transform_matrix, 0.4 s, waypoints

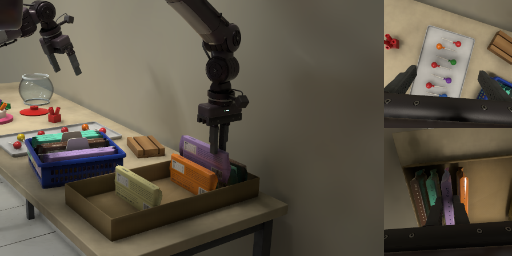R 429 -512 137, 0 0 -100, -98 20 0, 18. L 451 160 241, 37 -6 -93, -2 -100 6, 110. Base. Camera -587 -1284 564, 73 62 -28, 66 -75 4
right matrix: -0.198 -0.980 0.001 0.429 -0.980 0.198 0.000 -0.512 0.000 -0.001 -1.000 0.137; gripper: 0.018
left matrix: 0.928 -0.015 0.371 0.451 0.009 -0.998 -0.064 0.160 0.371 0.062 -0.926 0.241; gripper: 0.110
base: 0.000 0.000 0.000

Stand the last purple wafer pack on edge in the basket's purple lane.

right matrix: 0.017 -1.000 0.003 0.410 -1.000 -0.017 -0.013 -0.460 0.013 -0.002 -1.000 0.204; gripper: 0.015
left matrix: 0.928 -0.015 0.371 0.450 0.009 -0.998 -0.064 0.161 0.372 0.063 -0.926 0.241
